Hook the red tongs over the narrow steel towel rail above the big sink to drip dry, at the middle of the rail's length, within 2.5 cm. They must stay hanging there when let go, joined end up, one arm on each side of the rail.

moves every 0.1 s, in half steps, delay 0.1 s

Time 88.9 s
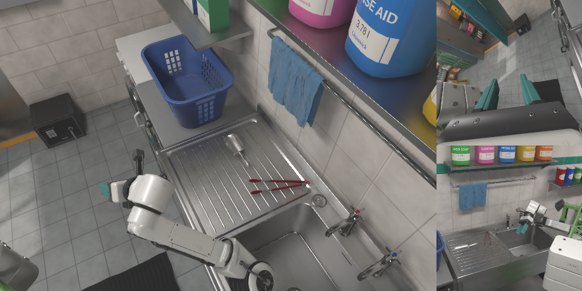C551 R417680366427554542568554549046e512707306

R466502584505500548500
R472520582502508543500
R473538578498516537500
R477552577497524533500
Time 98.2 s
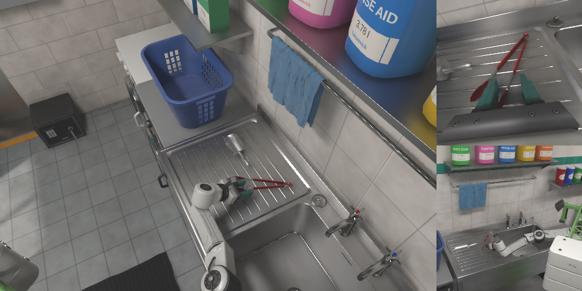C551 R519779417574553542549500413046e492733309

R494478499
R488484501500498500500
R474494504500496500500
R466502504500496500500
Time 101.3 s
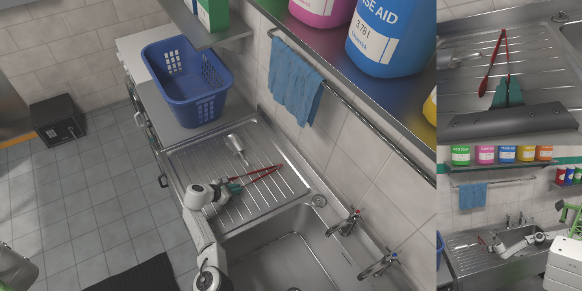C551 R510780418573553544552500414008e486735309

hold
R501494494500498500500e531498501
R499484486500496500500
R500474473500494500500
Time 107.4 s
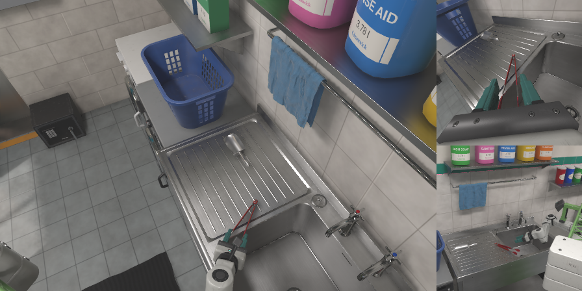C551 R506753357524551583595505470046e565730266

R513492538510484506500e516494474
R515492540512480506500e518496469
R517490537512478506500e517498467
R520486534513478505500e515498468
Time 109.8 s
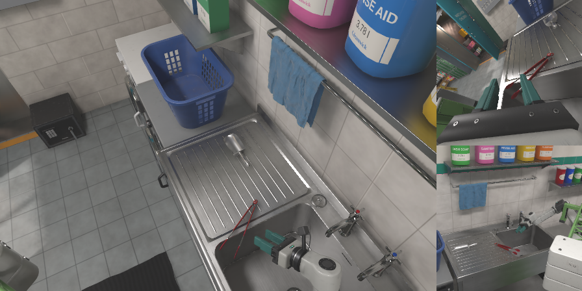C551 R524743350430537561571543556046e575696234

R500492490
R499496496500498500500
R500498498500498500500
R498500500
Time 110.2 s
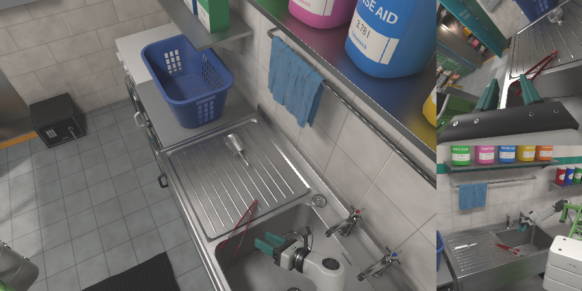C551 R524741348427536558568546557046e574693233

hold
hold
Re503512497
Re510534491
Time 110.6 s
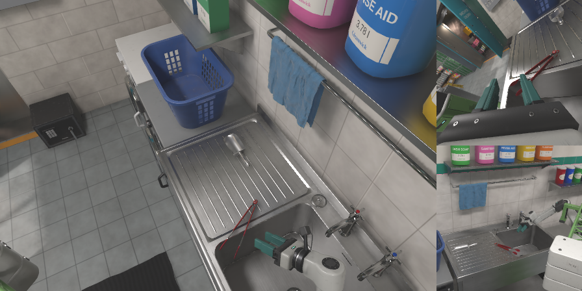C551 R524741348427536557568546558046e574693234

Re514552489
Re512556491
Re511562493
Re509560494
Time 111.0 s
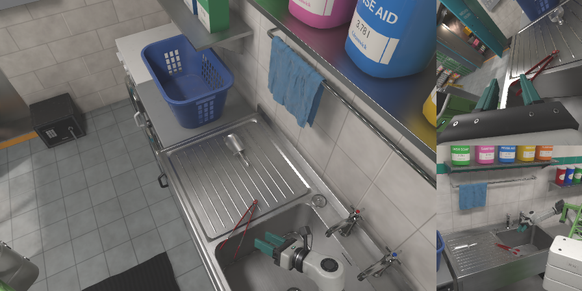C551 R524741348427536558568546557046e577702232

Re505560497
Re505560497
Re502560501
Re499562502
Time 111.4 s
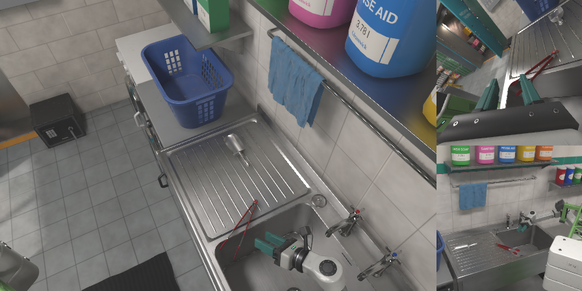C551 R524741348427536558568546557046e578715231

Re496566507
Re493564506
R499506502497500503500e492556508
R497514505492500508500e491544514
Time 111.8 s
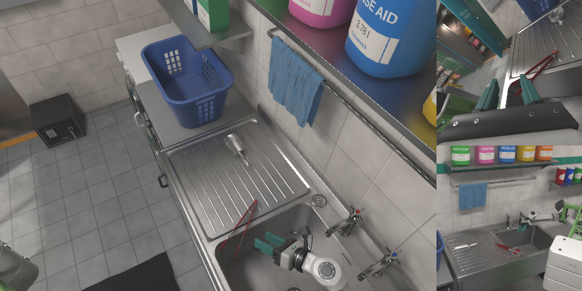C551 R524742348427536558568546557046e577729232

R496526507486498518500e490536519
R492538510479498525500
R489548515474498529500
R490552517472500531500
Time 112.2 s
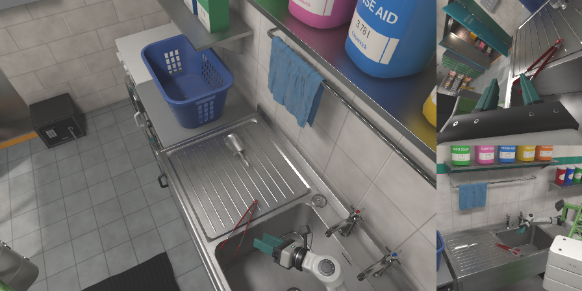C551 R523748350421532553559562551046e575738235

R489554515473500533500
R491554514471498533500
R490554517470498531500
R490554519470500531500
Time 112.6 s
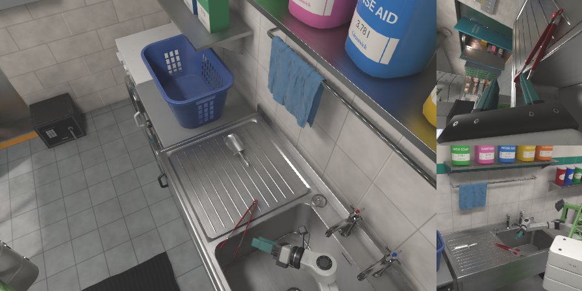C551 R521760353414522546541584536046e571747242

R491554516471500533500
R491552516471498533500
R490550517472498531500
R488548519472500529500
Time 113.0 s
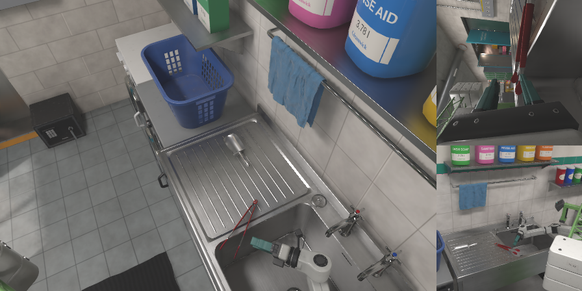C551 R519771357409510541518597516046e565755249

R484540518477500524500
R475530518484500518500
R467516518490500510500
R463508519495500505500
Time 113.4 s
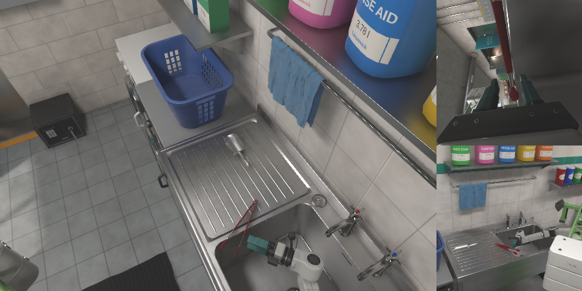C551 R515779361408501540501600501046e559762255

R467502516
R474500510
R485498506
hold
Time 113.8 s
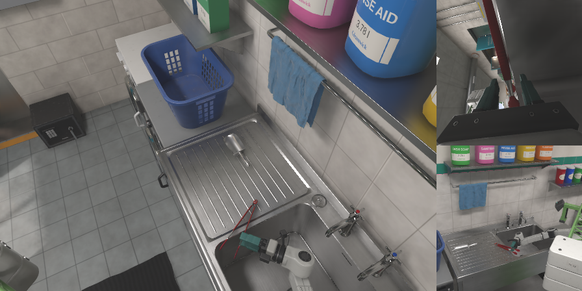C551 R508780364408500540500600500046e556764258

hold
R500500500500500500460
R498498500500500500460
R494496501500500500460
hold
R499498502500500500460
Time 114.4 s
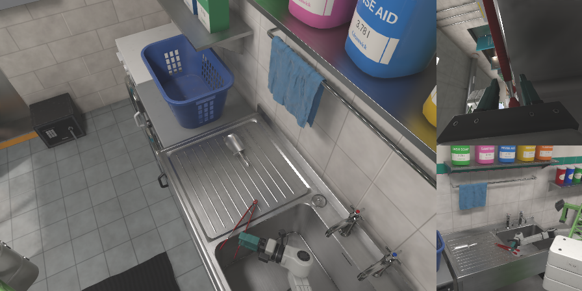C551 R507780364408500540500600500040e556764258

hold
R500500500
hold
hold
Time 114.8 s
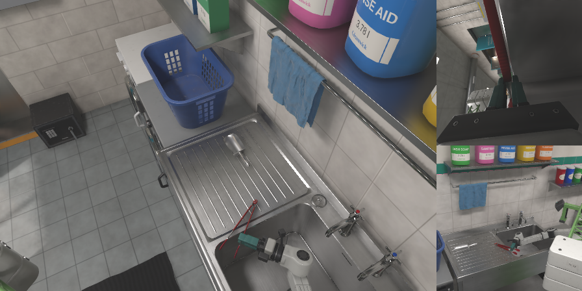C551 R507779364408500540500600500015e556764259

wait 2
R500490500
R497480505
R493472514
R489470523
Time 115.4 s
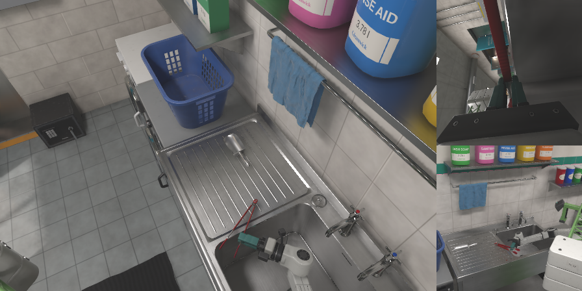C551 R507778365408500540500600499015e556763259

R485472532
R482480537
R483488533
R487492524
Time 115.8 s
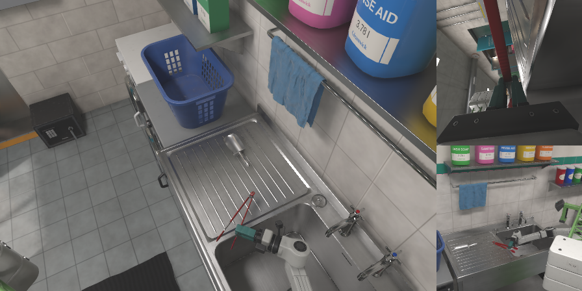C551 R504772371408500540500600499015e554760265

R493494512
R497498505
hold
hold
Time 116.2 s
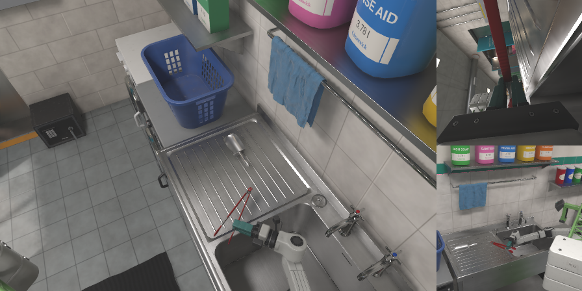C551 R502771374408500540500600500015e552759268

Re504494499
R500494500
R500484500e502484500
R500474500e500476498
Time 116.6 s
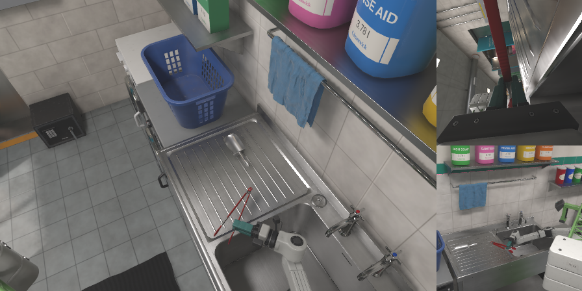C551 R502771374408500540500600500015e553758268

R500466500e500466498
R500460500e501462498
R500450498502500500500e503458497
R500450500e501458498
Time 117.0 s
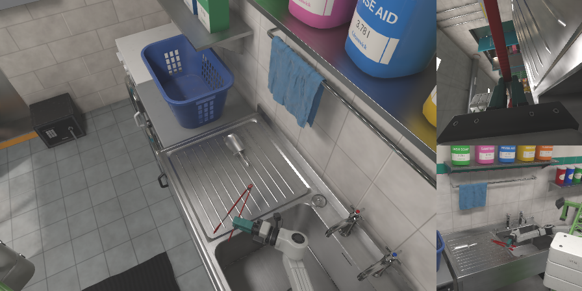C551 R502764374408500540500600500015e553751268

R500456500e500458500
R500460500e498460500
R500460500e500460500
R498462500e500462500
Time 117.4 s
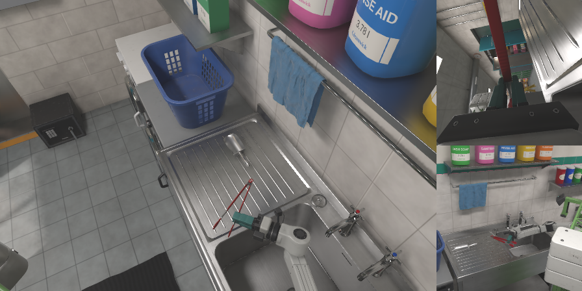C551 R503754374408500540500600500015e554742268

R498462500e500464500
R500462500e500464498
R500462498e500462498
R500458498e500458498
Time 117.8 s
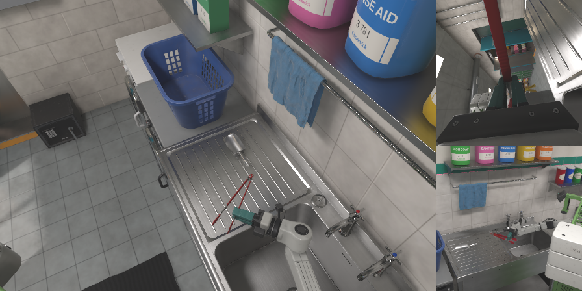C551 R502746374408500540500600500015e554734268

R500454500e500456500
R500458500e500458500
R500458500e500460500
R500460500e500462500
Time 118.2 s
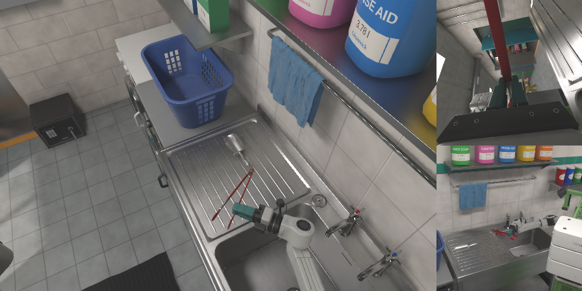C551 R502737374408500540500600500015e554725268

R500462500e500462500
R500460500e500462500
R500462500e498462500
R498460500e498460500
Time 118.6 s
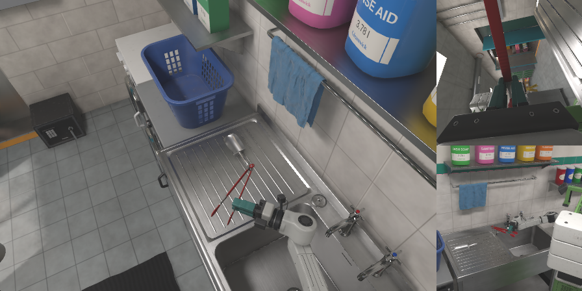C551 R503729374408500540500600500015e554717268

R498458500e500460500
R500460500e500462500
R500462498e500464498
R500460498e500462498
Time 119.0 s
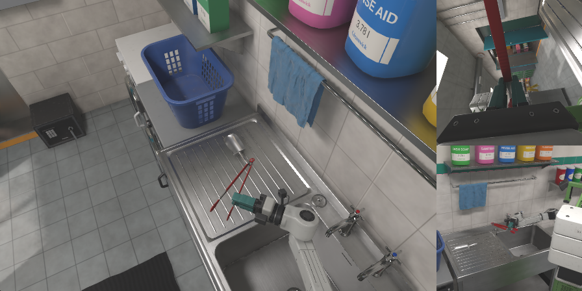C551 R502720374408500540500600500015e554708268

R500462500e498460500
R500468500e496462501
R498480500e496474501
R500490500e498490500
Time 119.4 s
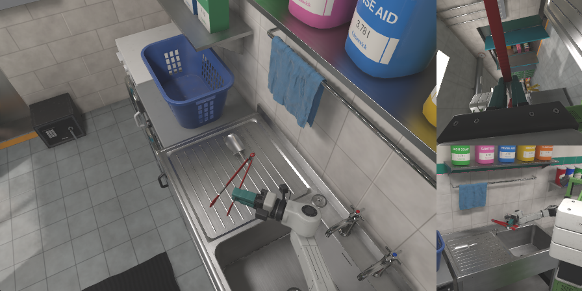C551 R502712374408500540500600500015e553700268

hold
hold
hold
hold
R500496500503506497500
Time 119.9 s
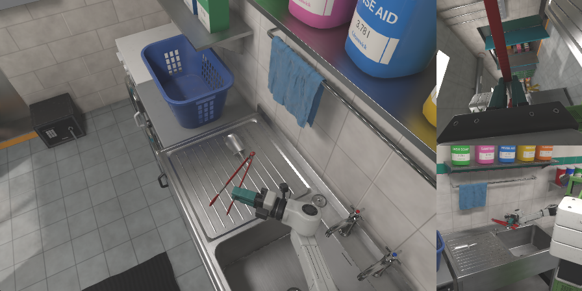C551 R502712374408500540500600500015e553698268

R500492502509512494500
R500488502514520489500
R502486501517526486500
R504482501521532483500
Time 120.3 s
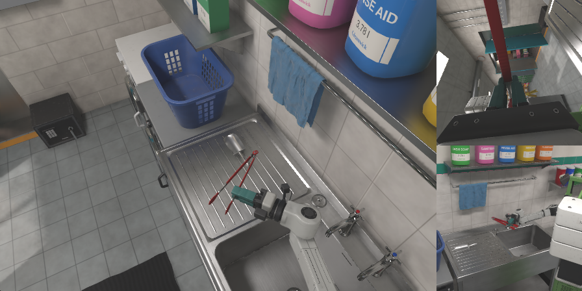C551 R503710375412502548505600505015e555700263

R505480503524536480500
R507476503526538478500
R506476501526540478500
R506476501528540479500
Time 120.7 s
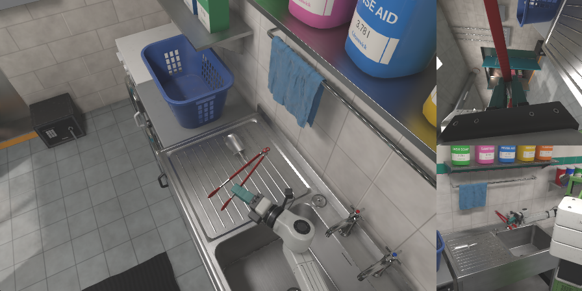C551 R504707375428504569523596518015e558705252

R506476501528538477500
R508476500526540478500
R508476500526540478500
R510478500524540478500
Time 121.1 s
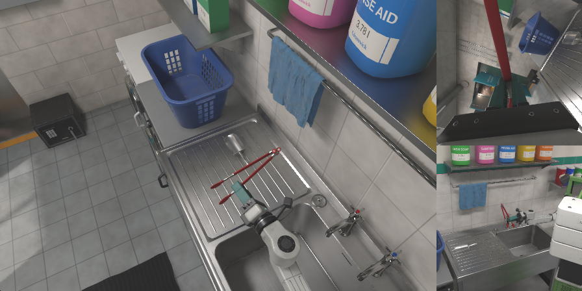C551 R505701375452499588545585526015e556713244

R512480499521540477500
R512484497516540474500
R511486495513542475500e500494510
R515488494510544473500e500490518
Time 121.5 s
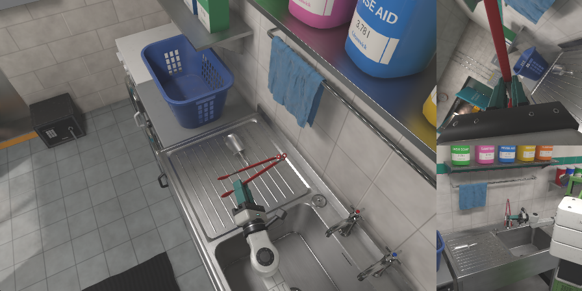C551 R508698375479491597567571521015e552718243

R515490494508544473500e493496524
R517492494506544474500
R515492494506544472500
R515490492506546472500
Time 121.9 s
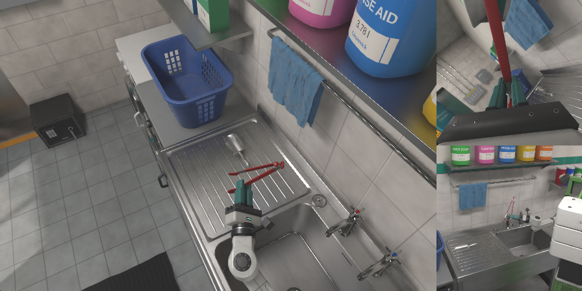C551 R511695374509486599583555501015e551717247

R515490492506546474500
R514488491506544474500
R516484488506544472500
R513482487506546472500
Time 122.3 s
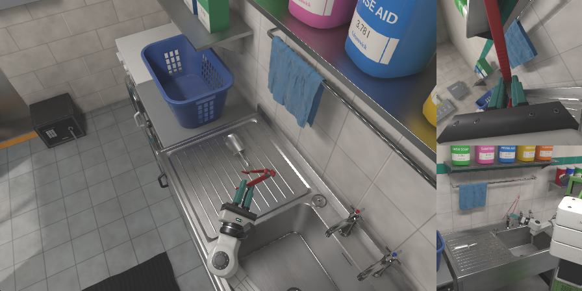C551 R514693372537477590589538474015e544720255

R511478485504546472500
R510476483502544473500
R510474481502544473500
R510472481504546472500
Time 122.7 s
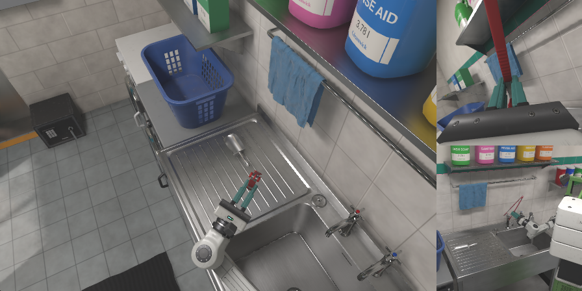C551 R517689368558465573581521445015e537721264

R508472482504546472500e477480544
R508472482502544475500
R506472482502542475500
R504476483503538477500e475496524
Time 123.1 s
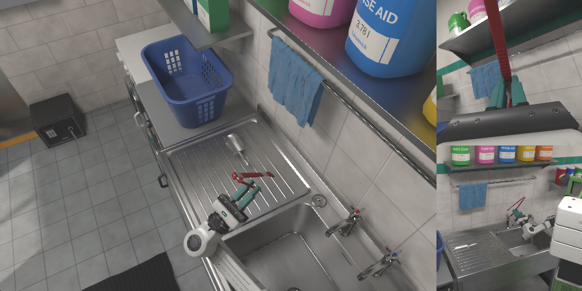C551 R519683364571450550561508421015e532717273

R503478485501532479500e470512511
R502484489501526485500e475512506
R502490491502518489500e485504506
R501494496e495502503
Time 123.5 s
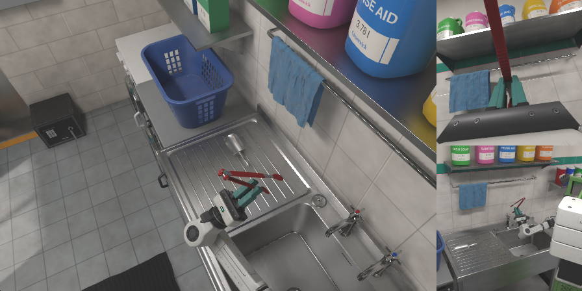C551 R520679361573439532541501409015e526718276

R501496498500502498500
hold
R500500500
hold
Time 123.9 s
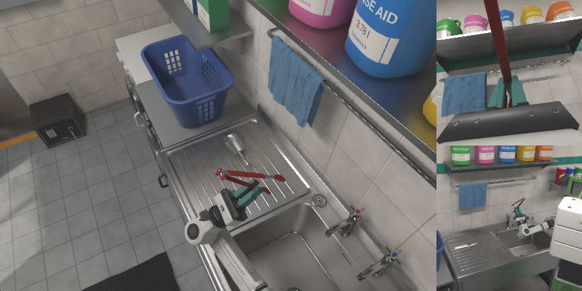C551 R520678361572437529537500407015e526718277

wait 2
R508490506
R517478512
R527466518
R534456525500498498500
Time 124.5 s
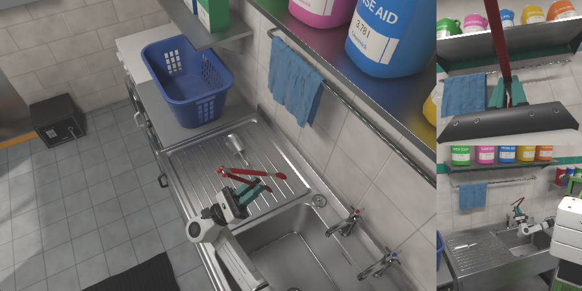C551 R522676362572437529537500407015e526717277

R544446531500496498500
R551438535500496500500
R554434537500496500500
R554432539
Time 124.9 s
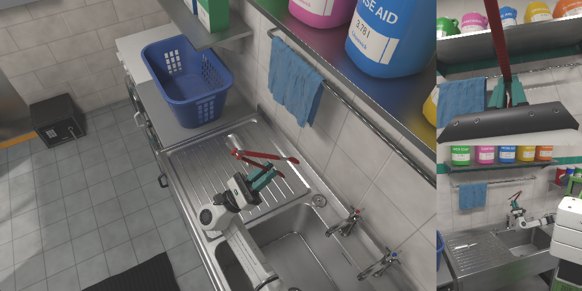C551 R531665368571437530539500408015e531711280

R556432538501496498500
R554430539
R556432538500496500500
R552436537500496500500
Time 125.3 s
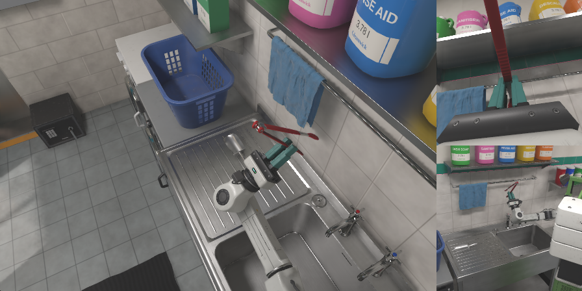C551 R543651377570436531541500409015e535701284

R546444532500496498500
R537452528
R529464520
R520474514500498500500
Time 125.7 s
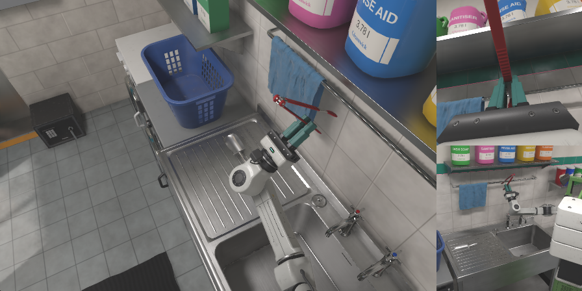C551 R553639384569435533543500410015e538692287

R510486506
R502494501
hold
hold
hold
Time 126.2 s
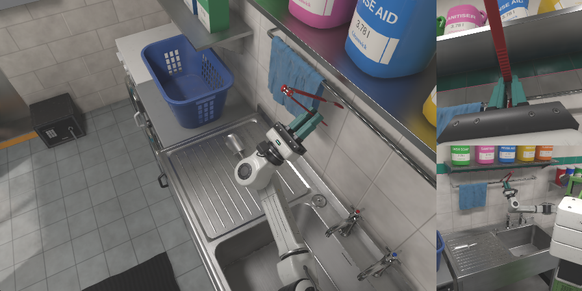C551 R556635386569435533544500410015e538689288

R509500504
R519500510
R532502515
R541504519499500502500
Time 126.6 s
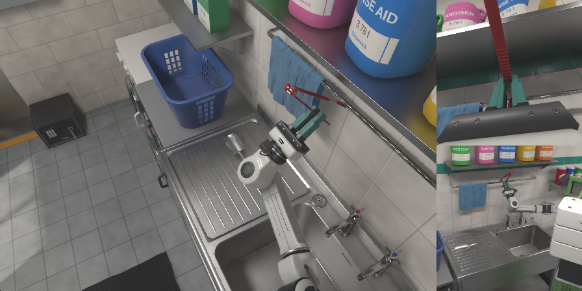C551 R559636387569435533544500410015e538688289

R546510520497500505500
R544516523497500507500
R544526521494500512500
R541532519491500516500
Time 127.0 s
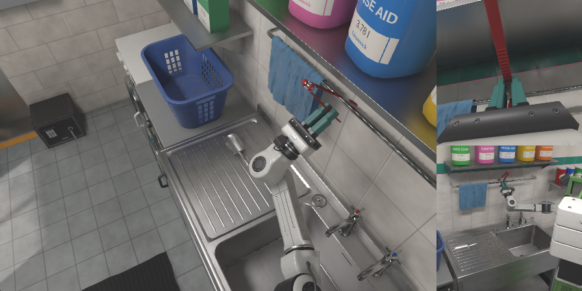C551 R568638392571438534543500410015e537686290

R535532517488500521500
R530530516487500525500
R524530513488500527500
R521530510486500528500
